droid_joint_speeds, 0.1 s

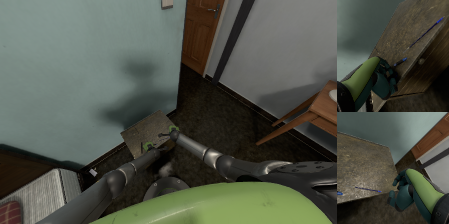R joints 13 13 -43 64 -16 -43 69, 505 -140 76, 2 5 -100, 97 -23 0, 6, tips 18 32 106, 18 62 108, 7 43 74, -10 40 66, -22 39 60. L joints 26 -4 -82 30 -18 -49 96, 450 58 -4, -2 22 -98, -99 -14 -1, 3, tips 16 -34 106, 19 -59 106, 7 -45 63, -10 -43 56, -22 -42 51. Camera 120 -19 949, 57 -15 -81, -25 -97 0

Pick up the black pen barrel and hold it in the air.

[0.00, 0.00, 0.00, 0.00, 0.00, 0.00, 0.00, 0.93, 0.000, 0.000, 0.000, 0.000, 0.000, 0.000, 0.000, 0.000, 0.000, 0.000, 0.000, 0.000, 0.000, 0.000, 0.000, 0.00, 0.03, 0.01, 0.07, 0.01, -0.03, -0.02, 0.96, 0.000, 0.020, 0.005, 0.000, -0.015, 0.005, 0.000, 0.000, 0.000, 0.000, 0.000, 0.000, 0.000, 0.000, 0.000]
